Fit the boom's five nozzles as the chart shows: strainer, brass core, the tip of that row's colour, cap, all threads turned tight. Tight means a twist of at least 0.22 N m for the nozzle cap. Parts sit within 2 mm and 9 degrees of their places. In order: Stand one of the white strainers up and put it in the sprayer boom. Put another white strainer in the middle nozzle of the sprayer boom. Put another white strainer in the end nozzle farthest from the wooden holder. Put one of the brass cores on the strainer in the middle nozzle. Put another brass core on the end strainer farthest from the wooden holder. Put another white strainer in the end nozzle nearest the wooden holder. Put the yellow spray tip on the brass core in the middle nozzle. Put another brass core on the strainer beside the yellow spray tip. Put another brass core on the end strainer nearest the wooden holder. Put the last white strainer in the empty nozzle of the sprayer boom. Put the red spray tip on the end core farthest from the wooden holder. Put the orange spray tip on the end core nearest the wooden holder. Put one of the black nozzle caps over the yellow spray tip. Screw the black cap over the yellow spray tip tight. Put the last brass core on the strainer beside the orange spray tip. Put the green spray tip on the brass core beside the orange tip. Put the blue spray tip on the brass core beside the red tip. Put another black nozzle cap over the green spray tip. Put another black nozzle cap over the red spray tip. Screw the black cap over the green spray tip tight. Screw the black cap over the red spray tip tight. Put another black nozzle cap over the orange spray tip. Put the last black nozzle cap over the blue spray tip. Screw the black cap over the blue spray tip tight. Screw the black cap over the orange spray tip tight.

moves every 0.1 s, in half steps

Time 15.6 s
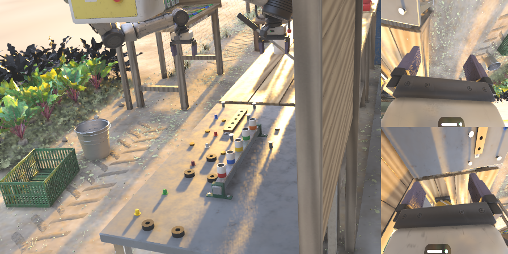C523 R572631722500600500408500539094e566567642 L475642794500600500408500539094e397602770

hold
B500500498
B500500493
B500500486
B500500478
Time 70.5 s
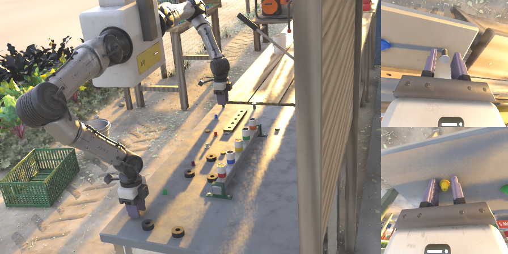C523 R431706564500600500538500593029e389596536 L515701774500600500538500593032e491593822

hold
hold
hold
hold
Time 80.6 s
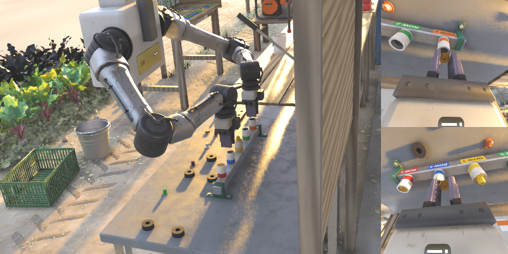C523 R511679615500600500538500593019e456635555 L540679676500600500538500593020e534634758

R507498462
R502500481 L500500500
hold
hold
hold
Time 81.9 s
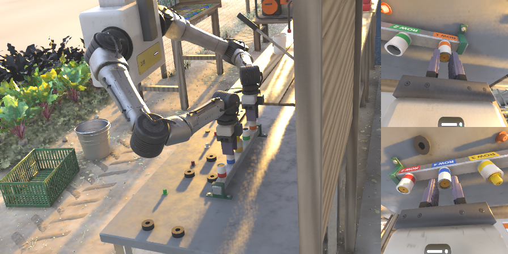C523 R512683610500600500538500593029e453634553 L540683676500600500538500593026e533636757

hold
R500500500
R499498503 L501498502500500500504
R499488512 L502490514
R496476526 L504480533
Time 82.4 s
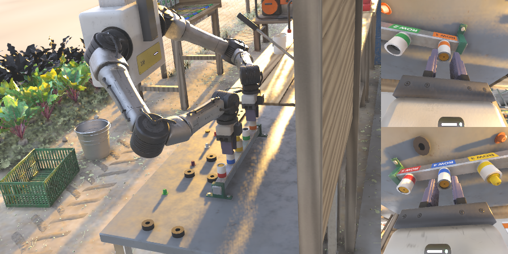C523 R512683610500600500538500593029e454634553 L540683676500600500538500593029e533635758

R495470551500498500500 L508484560
R492474574500496500500 L512496583
R489488595500494500500 L514512602
R488500604500494500500 L513520611
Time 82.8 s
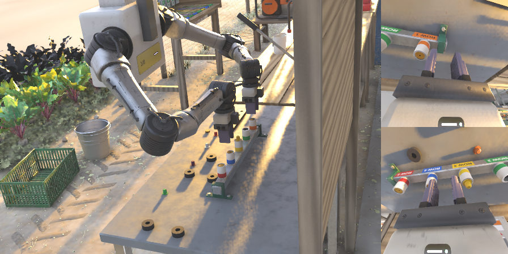C523 R510677622500600500536500593029e461637559 L542681689500600500538500593033e529631773

R487514607500494500500 L512524613
R487524605500494500500e546534571 L514526612
R487532605500494500500e543532575 L516526612
R490530603500494500500 L516526612
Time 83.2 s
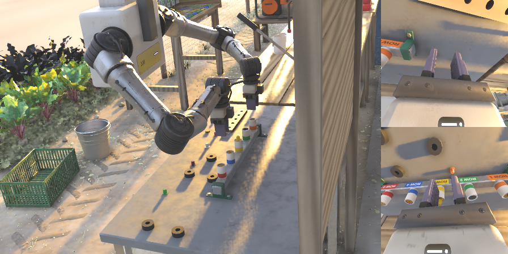C523 R507682647500600500532500595029e471644574 L545687715500600500538500593033e520625792

R488530604500494500500 L517524613
R487530605500494500500 L514526612
R486530603500494500500 L512526613
R488530602500494500500 L513524611
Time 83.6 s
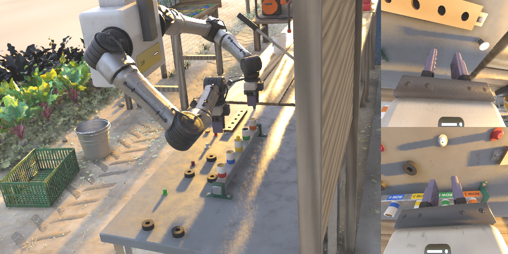C523 R505688668500600499527500596029e477650592 L548692739500600500538500593033e511617805

R488530602500494500500 L515522599
R489530602502494499500e517516589 L511518581
R489526591502494499500e512510580 L507514558
R492520574500496500500 L504510538
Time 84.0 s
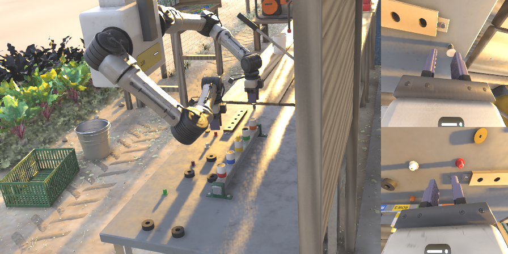C523 R503694689500600500523500597029e480654611 L550696756500600500538500593033e505611812

R494516553500496500500 L504504518
R496512535
R499506516
hold
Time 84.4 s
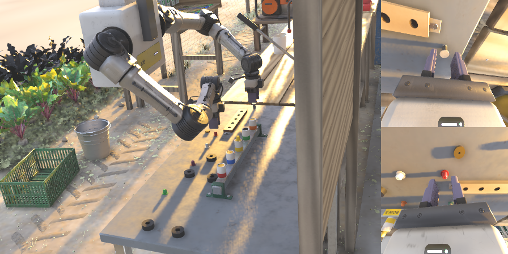C523 R502696697500600500522500598029e480655619 L551696759500600500538500593033e504610812

hold
hold
R500514500 L500508500
R500530500 L500516500
R499538498 L498518501
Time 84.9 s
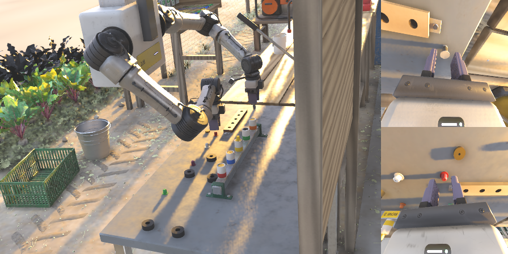C523 R502699697500600500522500598029e479656619 L551698758500600500538500593033e505611812

R499536498 L499514503
R500530500 L501512502
R500520500 L500508500
R500510500 L500504500
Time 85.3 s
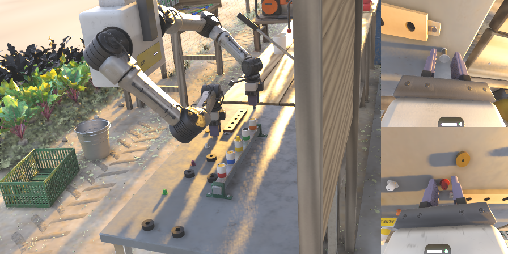C523 R502706697500600500522500598029e478658619 L551700759500600500538500593033e505612811

L500502500
R500500500
R500498500500500500480 L500500500500500500484
hold
hold
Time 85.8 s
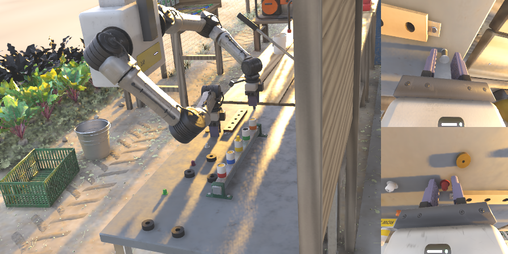C523 R502706697500600500522500598029e477658619 L551701759500600500538500593033e505612811

hold
hold
hold
hold
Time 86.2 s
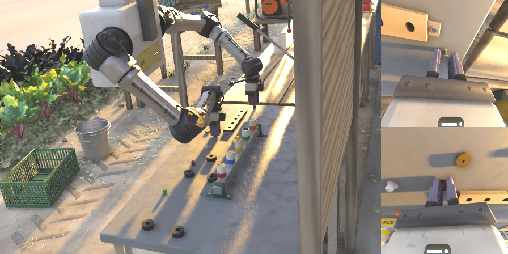C523 R502706697500600500522500598012e477658619 L551701759500600500538500593020e505612811

hold
R500498500500500500497 L500498500500500500496
R500484500500500500497 L500484500
R501468497500500500497 L500468496
R502454481500500500497e513486476 L498454481e502478505
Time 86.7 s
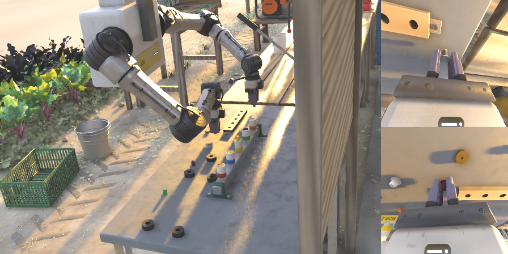C523 R502701697500600500522500598012e478657619 L551696758500600500538500593020e504610812

R501450458500502500497e512484455 L493448461
R501456425500504500497e502486428 L487454429
R500470399500504500497e489488408 L480466404
R498478386498506501497e479486397 L479474391
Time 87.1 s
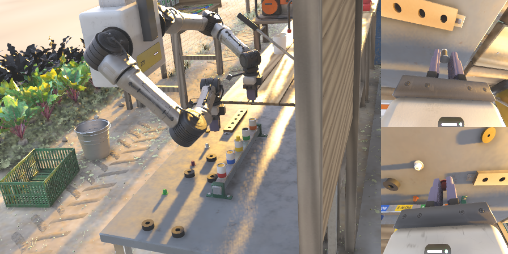C523 R502693681501600500524500597012e479654605 L547687743500600500538500593020e508611810

R500478385498506501497 L480476390
R502478389501504502497 L481474392
R503478391501504502497 L480474395
R500478390500506500497 L479474393
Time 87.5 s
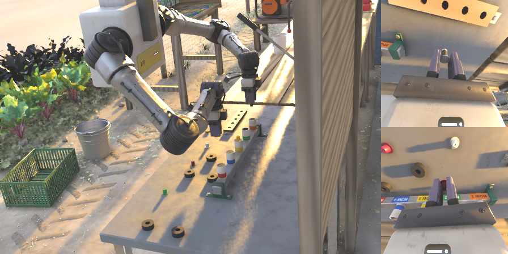C523 R502688657500600500528500596012e472650584 L543682721500600500538500593020e517620799

R502478389500506500497e459464406 L478476394
R501478387500506500497e458458409 L479474393e548532418
R501476387498504501497 L479476393e548528412
R502476389498504501497 L479474393
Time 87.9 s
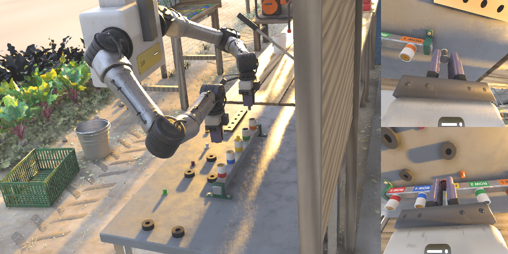C523 R502684634500600500531500595012e463642565 L539677698500600500538500593020e527627782

R500478390500506500497 L479476393
R500480390500506500497 L479484393
R499480388500506500497 L479492391
R501484387500504500497 L479498391
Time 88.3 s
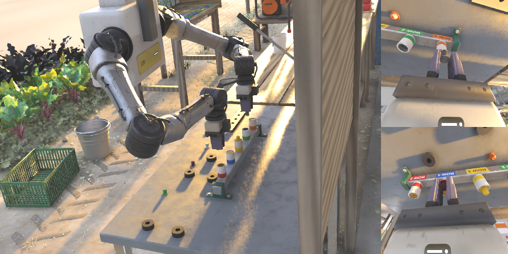C523 R502680614500600500535500594012e451633551 L535674679500600500538500593020e533633760

R502488389500504500505 L479498393
R502492403498504501500 L481500405
R500494419498504501500 L484500422
R500498443500504500500 L489500443497502499500e503500444
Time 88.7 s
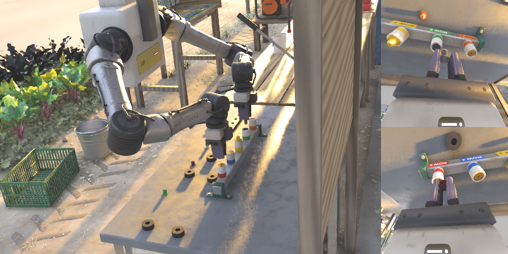C523 R503678592500600500537500593012e439625542 L531674657500600500538500593020e535636740

R502500462 L494500463
R501500482 L499500483
hold
hold
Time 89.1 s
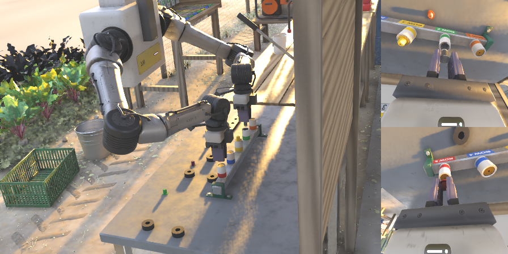C523 R503678588500600500538500592012e437623541 L531674654500600499538501592020e535636735

hold
R500506500 L498510501
R500512500 L498520501
R500518500 L499528503
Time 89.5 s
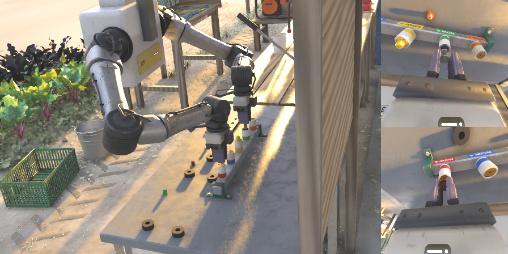C523 R503679588500600500538500592012e436623541 L530676654500600499539501592020e535637735

R501516502 L501530502
R501512502 L500530500
R500508500 L500526500
R499508498 L500518500
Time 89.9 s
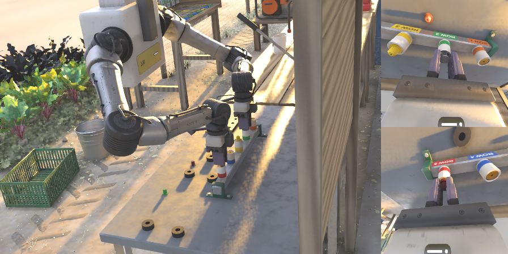C523 R503682588500600500538500592012e437625542 L530682654500600499538501592020e533639736

R502508499500500500512 L500512500502500499510
Re504496498 L500506500502500499509
hold
hold
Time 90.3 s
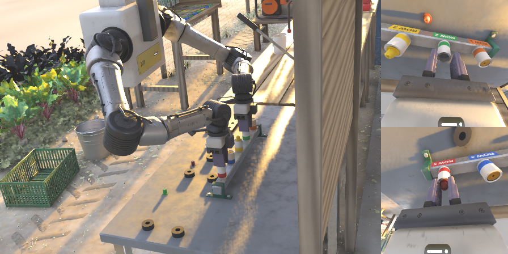C523 R503682588500600500538500592022e437624542 L530683654500600500538500592029e533640736

hold
hold
R500498500 L497498499
R498486501 L489490496
R494470501500500500528 L478482490
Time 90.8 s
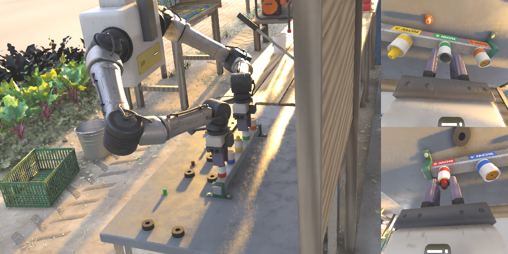C523 R503681588500600500538500593024e437624541 L530682654500600500538500592029e533640735

R478456506 L459486482
R464452512 L443498476
R453458517 L438526476
R450468516500500500500 L449552479
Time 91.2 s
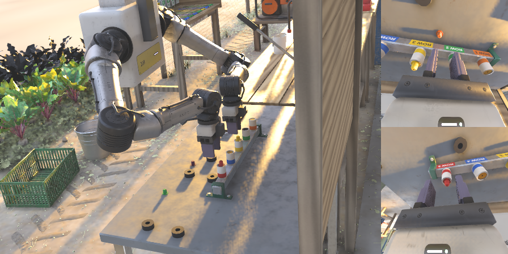C523 R495672591500600500538500592050e433620539 L518684649500600500538500592029e531643730

R458480515 L466564487e478526486
R472486511 L479560492
R487494506 L492546497
R496498502 L496532500
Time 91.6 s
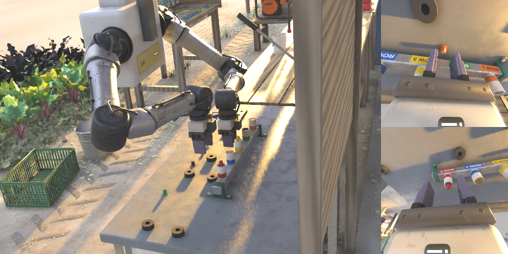C523 R490669593500600500538500592052e430618538 L514695647500600500538500592029e527648728

L497516499
hold
hold
hold
R503514507 L500514500
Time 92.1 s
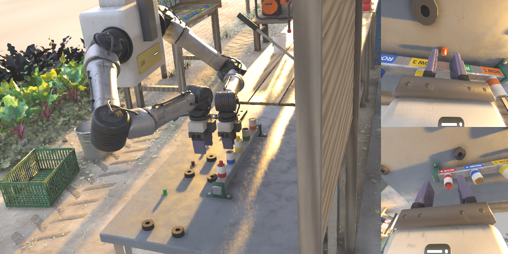C523 R490669593500600500538500592052e430618538 L514696647500600500538500592029e526648728

R504528514 L500528500
R506548522 L500538500
R510560526 L500538500
R512572530 L500530500
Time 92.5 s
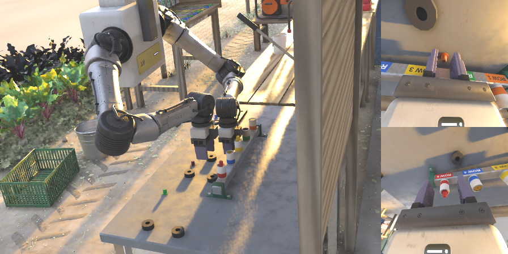C523 R491678597500600500538500592052e433624540 L514703647500600500538500592029e524651728

R513576534 L501518502500500500481
R510572531e522538525 L501508502
R510560526 L500504500
R507542516
